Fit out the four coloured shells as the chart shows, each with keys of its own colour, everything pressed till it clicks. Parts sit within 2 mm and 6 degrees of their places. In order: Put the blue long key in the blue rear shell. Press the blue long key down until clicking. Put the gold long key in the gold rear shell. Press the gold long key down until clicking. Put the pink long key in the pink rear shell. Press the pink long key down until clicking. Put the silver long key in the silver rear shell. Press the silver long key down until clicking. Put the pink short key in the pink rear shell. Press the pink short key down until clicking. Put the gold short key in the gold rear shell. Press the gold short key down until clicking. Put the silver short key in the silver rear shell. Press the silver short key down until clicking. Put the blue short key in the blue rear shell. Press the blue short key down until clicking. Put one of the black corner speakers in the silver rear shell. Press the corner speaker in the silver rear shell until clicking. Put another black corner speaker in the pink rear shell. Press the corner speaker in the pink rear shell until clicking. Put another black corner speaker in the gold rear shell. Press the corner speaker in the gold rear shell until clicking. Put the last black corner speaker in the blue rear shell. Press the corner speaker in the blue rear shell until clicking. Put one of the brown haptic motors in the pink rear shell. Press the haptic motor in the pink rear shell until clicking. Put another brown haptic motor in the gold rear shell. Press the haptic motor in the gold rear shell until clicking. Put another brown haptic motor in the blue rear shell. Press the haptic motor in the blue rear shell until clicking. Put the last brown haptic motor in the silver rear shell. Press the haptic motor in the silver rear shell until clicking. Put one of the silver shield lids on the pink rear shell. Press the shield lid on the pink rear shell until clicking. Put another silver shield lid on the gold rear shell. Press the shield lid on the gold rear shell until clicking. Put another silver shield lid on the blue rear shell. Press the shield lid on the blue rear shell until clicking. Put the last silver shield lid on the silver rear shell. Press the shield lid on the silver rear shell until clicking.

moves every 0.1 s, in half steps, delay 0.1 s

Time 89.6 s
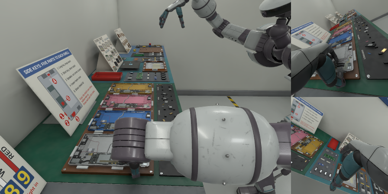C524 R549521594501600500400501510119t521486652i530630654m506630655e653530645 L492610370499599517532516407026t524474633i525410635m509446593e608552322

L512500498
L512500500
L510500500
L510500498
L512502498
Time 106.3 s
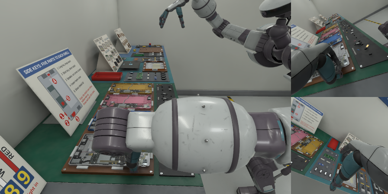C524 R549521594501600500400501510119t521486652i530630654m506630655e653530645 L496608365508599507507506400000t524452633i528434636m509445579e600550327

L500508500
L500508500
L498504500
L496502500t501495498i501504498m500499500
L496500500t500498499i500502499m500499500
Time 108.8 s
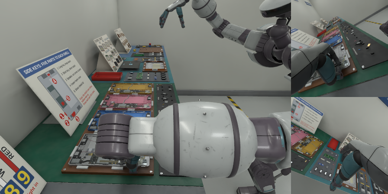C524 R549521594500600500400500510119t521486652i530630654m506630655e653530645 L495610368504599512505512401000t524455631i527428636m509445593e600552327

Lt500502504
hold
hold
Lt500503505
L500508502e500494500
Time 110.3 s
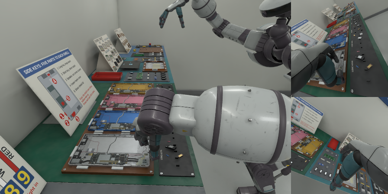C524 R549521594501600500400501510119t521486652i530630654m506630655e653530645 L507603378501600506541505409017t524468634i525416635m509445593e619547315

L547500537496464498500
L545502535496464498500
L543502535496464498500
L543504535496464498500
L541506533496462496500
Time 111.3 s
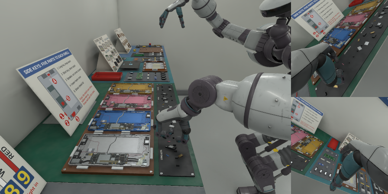C524 R549521594501600500400501510119t521486652i530630654m506630655e653530645 L528607394505600500588496452017t525468634i525416635m509445593e638545308

L504512504500496500500
hold
hold
hold
L500502506
L500506512500502500500
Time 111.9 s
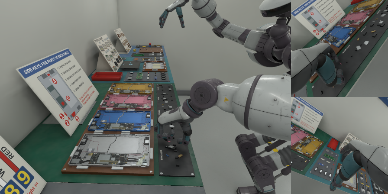C524 R549521594501600500400501510119t521486652i530630654m506630655e653530645 L529609394505600500589495455017t525468634i525416635m509445593e638545308

L500508512
L500510506500502500500
L500510502
L502510500
L506506498
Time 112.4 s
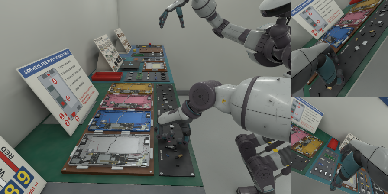C524 R549521594501600500400501510119t521486652i530630654m506630655e653530645 L529611396505600500588495454017t525468634i525416635m509445593e636545309

L512502496
L514502492
L516502492
L516502492
L516502492i500499501
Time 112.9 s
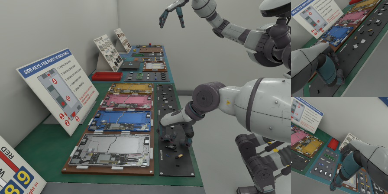C524 R549521594501600500400501510119t521486652i530630654m506630655e653530645 L532612395505600500589496454017t525468634i525416635m509445593e640545308

L514502492
L514502492
L514502492
L514502494
L508498496
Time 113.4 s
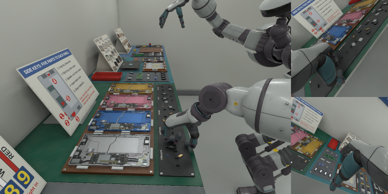C524 R549521594501600500400501510119t521486652i530630654m506630655e653530645 L536612393505600500589496454017t524468634i526415635m509445593e644545307

L502496500
L498496500
hold
hold
Li500501499
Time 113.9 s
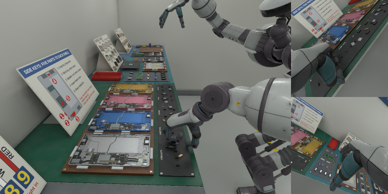C524 R549521594501600500400501510119t521486652i530630654m506630655e653530645 L537611393505600500588495454017t524468634i525415636m509445593e645545306

hold
L500494500
L500490500500502500500t500498499i500502500
L498482500502506502500t500495499i501505500
L496478498504514504500t500492500i501508501
L492484496506522508500t500490500
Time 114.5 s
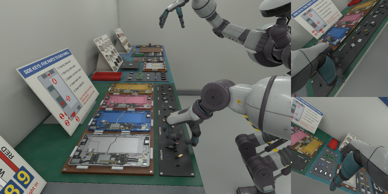C524 R549521594501600500400501510119t521486652i530630654m506630655e653530645 L536608393504600501587497451012t525465633i526419635m509445593e645545306

L492496496508528510500t500501499i500501499m500500499
L490502496510528510500t500505500i500501500m499500500
L490502496510528508500t499503500i500504500
L490504496512530508500t499498500
L490506496512530508500t500496500
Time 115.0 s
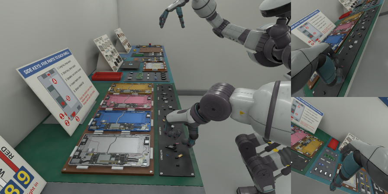C524 R549521594500600500400501510119t521486652i530630654m506630655e653530645 L534607392497600508572507431007t524463633i527425636m508446593e648545306

L492510494510524506500t500495500i500501500
L494514496508518504500t500496500
L498512500504510502500t500500499i500501500
Lt501499499i501504498m500500498
L500500500t500498501i500501500m501500500
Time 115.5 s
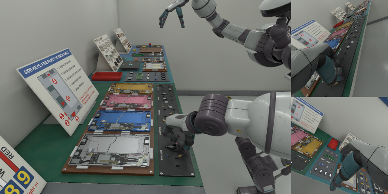C524 R549521594501600500400501510119t521486652i530630654m506630655e653530645 L532610392495599515559515421001t524458633i527427636m508446593e646545306

Lt500498500i500501499
Lt500499501i500498501m500500501
hold
L504502508
L508502520500504500500
L509506524
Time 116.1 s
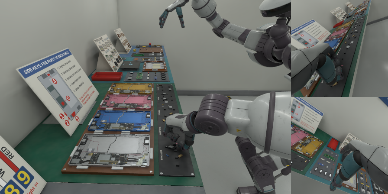C524 R549521594501600500400501510119t521486652i530630654m506630655e653530645 L533610393495599515559515421000t524457634i527427636m508446593e646545306

L506508516
L502512506
L500512500
hold
L500506500
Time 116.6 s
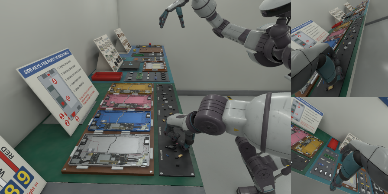C524 R549521594500600500400501510119t521486652i530630654m506630655e653530645 L534612396495599515557515420000t525456633i527427636m508446593e645546306

Lt500499500i500502500
Lt500496500i500505500
Li500505500
Lt500497501i501505500
Lt500498501i501504500
Lt499498501
Lt500502500i500501499
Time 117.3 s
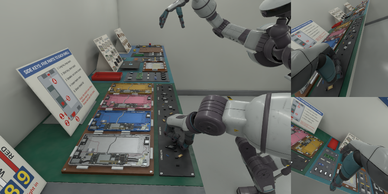C524 R549521594501600500400501510119t521486652i530630654m506630655e653530645 L534612396495599515558515420000t525451633i528433636m508446593e645546306

Lt500499499i500503498m500500499
Lt501497498i501505497m500500496
L500500498t501495498i501506497
L500490498m500500496
L500478504m500500496
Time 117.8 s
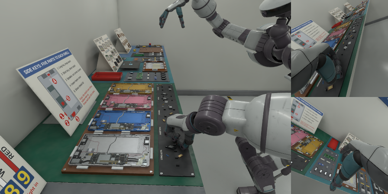C524 R549521594501600500400501510119t521486652i530630654m506630655e653530645 L534612396495599515557515420000t524452632i528434636m508446589e645546306

L497472526500502500500i501506496m500500496
L495474552500506500500m500500496
L494484580502512498500e442498515
L492492600502516496500m500500496
L489496610502520496500
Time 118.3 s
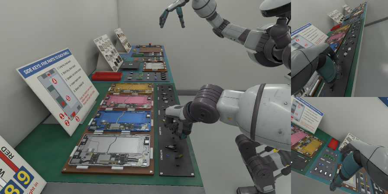C524 R549521594500600500400500510119t521486652i530630654m506630655e653530645 L534607405496599516554515417000t524452633i528434636m508445583e639546308

L489500612502522494500m500499497
L485500610502524494500e397504546
L481500612502526494500e395502552
L471500609502526496500e393506561
L460500605502526494500e390512571
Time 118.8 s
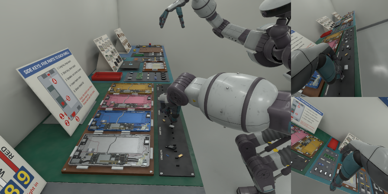C524 R549521594501600500400501510119t521486652i530630654m506630655e653530645 L531606434505598517537514408000t524452633i528434636m508444580e613547318

L444500593502526494500e390514581
L430504582502526494500e394514588
L422502564500524496500
L427502548500520496500
L441502531500512498500
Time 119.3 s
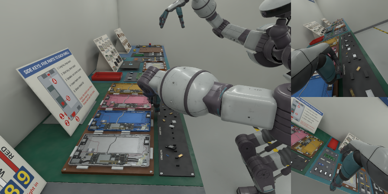C524 R549521594501600500400501510119t521486652i530630654m506630655e653530645 L516607457514598516515514402000t524452633i528434636m508444579e585550340

L460504517500506500500
L480502508
hold
hold
L500500498
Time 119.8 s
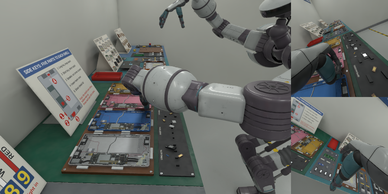C524 R549521594501600500400501510119t521486652i530630654m506630655e653530645 L507607462516598515509514401000t524452633i528434636m508444579e577553349

hold
hold
L504506500
L506510500
L506510500
L502506500
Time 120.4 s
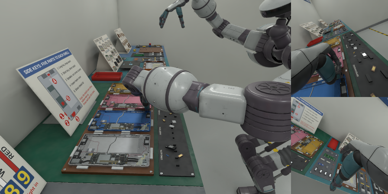C524 R549521594501600500400501510119t521486652i530630654m506630655e653530645 L507608462516598515509514401000t524452633i528434636m508444579e577553349

L498504500
L494502500t501496498i501505497m500500499
Lt500499499i500502499e496490504
Lt500501500i500499500m500500501
Lm500500501
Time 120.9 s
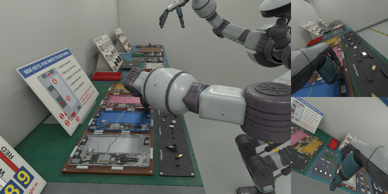C524 R549521594501600500400501510119t521486652i530630654m506630655e653530645 L507609462516598515509514401000t525452633i528434636m509444579e577553349

Lt500502500i500497500m500500503
Lt500504501i499494500m500501507
Lm500502509
Lt500501501m500501508
L500500500500500502500m500500503
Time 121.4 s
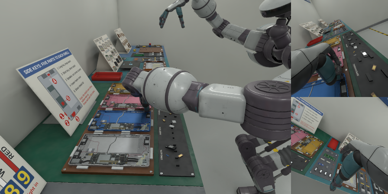C524 R549521594501600500400501510119t521486652i530630654m506630655e653530645 L507609462516598515509514401000t524456633i527428636m509446586e577552349

L500496502498502510500m500500503
L502492506496504518500m500500502
L502494514496502518500
L500498520498502512500m500499501
L498500514
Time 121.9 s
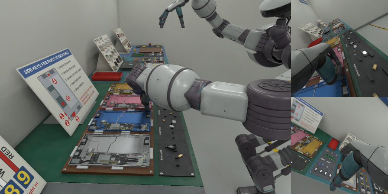C524 R549521594501600500400501510119t521486652i530630654m506630655e653530645 L507608463507599512506512401000t524455634i527427636m509446592e578551348

L498502506
L500506500m500500501
L500510500
L500512500t500501500
L500516500
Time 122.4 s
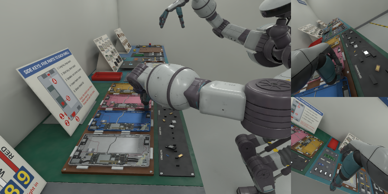C524 R549521594500600500400501510119t521486652i530630654m506630655e653530645 L506609465504599512505512401000t524455633i527427636m509446593e577551349

L500518500
L500518500500500500500
L500518502t499503502
Lt499503503
hold
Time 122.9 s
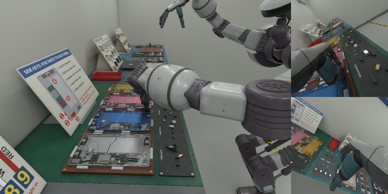C524 R549521594500600500400500510119t521486652i530630654m506630655e653530645 L506609465504599512505512401000t525454631i527427636m509446593e577552349

Lt499503504
L500514500t498504504
L500500500
L502486502
L512474506500494500500t499504504e506476490
L524468511498486502500t500501501e514468480
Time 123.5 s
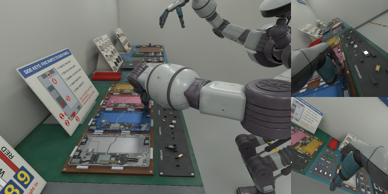C524 R549521594501600500400501510119t521486652i530630654m506630655e653530645 L506608465504599512505512401000t523457634i527427636m509446593e577551349

L540474517496478504500t501498499e519466476
L551490523494470504500t501497498e519466478
L555500527494466504500t501498498e519462478
L557504529494466502500e512464486
L553512527494468502500e506468494
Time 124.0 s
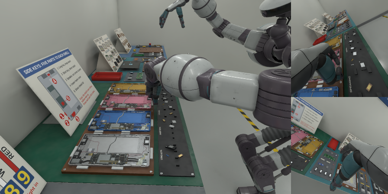C524 R549521594500600500400500510119t521486652i530630654m506630655e653530645 L516604469499600508526508404000t524456634i527427636m509446593e581542344

L545516523494470502500
L532522517496478502500
L518528508498488500500
L506520502
hold
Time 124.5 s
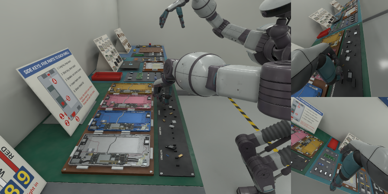C524 R549521594500600500400501510119t521486652i530630654m506630655e653530645 L526609474497600503547504412000t524456633i527427636m509446593e582538343

hold
hold
L506502512
L512506520
L510510518
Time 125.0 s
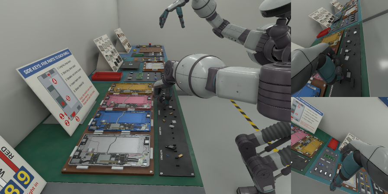C524 R549521594500600500400500510119t521486652i530630654m506630655e653530645 L527610475497600503547504412000t524456633i527427636m509446593e581539344

L504510510
L502510504
L502510500e498498504
L500508500
hold
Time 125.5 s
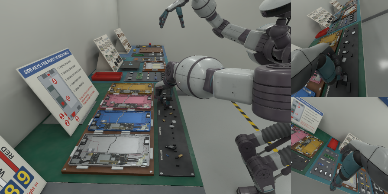C524 R549521594501600500400501510119t521486652i530630654m506630655e653530645 L528612477497600503547504412000t524456633i527427635m509446593e580540345

hold
Lt500499500i500501500
Lt500496500i501505500
hold
Lt500496500i500504500
Lt500497500i500503500
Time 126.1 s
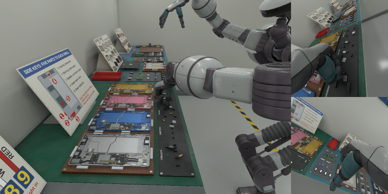C524 R549521594501600500400501510119t521486652i530630654m506630655e653530645 L528612478497600503547504412000t524453633i528432635m509446593e580539346

Lt500497500i500502501
Lt500500499i500501500
Lt501498498i501503498m500500497
Lt501495497i501505497m500501496
Lm500500496
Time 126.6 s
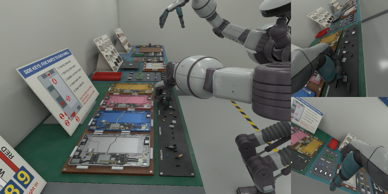C524 R549521594501600500400501510119t521486652i530630654m506630655e653530645 L528612478497600503547504412000t524452633i528434635m509446592e580539346

Lm500500496
Lm500500496
Lm500500496
hold
Lm500500496
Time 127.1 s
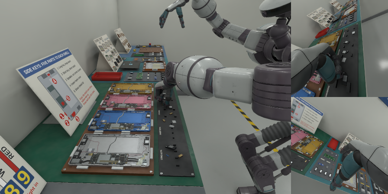C524 R549521594500600500400501510119t521486652i530630654m506630655e653530645 L528612478497600503547504412000t524452633i528434634m509446585e580539346

L500502498
L500492498m500500496
L500482502
L504472518500502500500m500499498
L505472538500508498500
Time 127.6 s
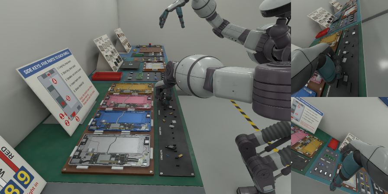C524 R549521594501600500400501510119t521486652i530630654m506630655e653530645 L528611478497600503547504412000t524452633i528434635m509446580e580539345

L504482566498518494500e459488553
L500492586498526492500e446494573
L490500592498530490500e442502587
L474500585498532490500e444510593
L450500573498530492500
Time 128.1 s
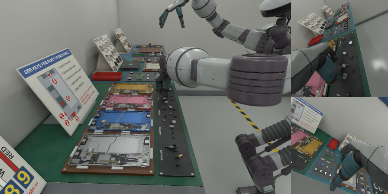C524 R549521594501600500400501510119t521486652i530630654m506630655e653530645 L529607494502600502531501405000t524452633i528434635m509445579e569537360

L433500562498526492500
L427504544498522494500
L433504530498516496500e474522565
L450504517500510498500e483512546
L466502509500506500500
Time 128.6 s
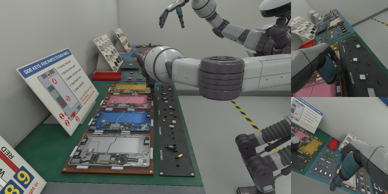C524 R549521594501600500400501510119t521486652i530630654m506630655e653530645 L513607509510600498509497400000t524452633i528434635m509445579e558544382

L482504504
hold
hold
hold
L504504500
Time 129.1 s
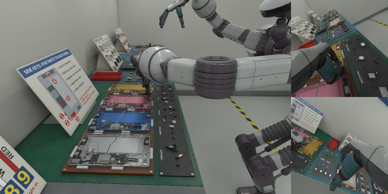C524 R549521594501600500400501510119t521486652i530630654m506630655e653530645 L508608510510599498506497400000t524452633i528434635m509445579e557545386

L508508500
L506510500
L502508500
L498506500
L496502500t501495498i501504499
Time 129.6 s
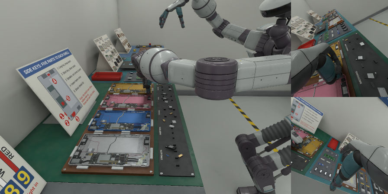C524 R549521594501600500400501510119t521486652i530630654m506630655e653530645 L510609510510600498506497400000t524452633i528434635m509445579e557545386

Lt500498499i500501499
L496500500t500501500i500499500
L498500500
Lt500502500i500497500m500500502
Lt500503500i499495500m500501507
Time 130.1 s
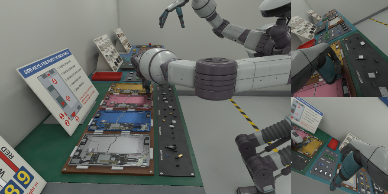C524 R549521594501600500400501510119t521486652i530630654m506630655e653530645 L509609510510600498506497400000t524452633i528433635m509445579e557546386

Lm500502509
Lt500502500m500501509
L500500500502500500500m500499506
L500496500512500504500m500500503
L500492500520502508500m500499502
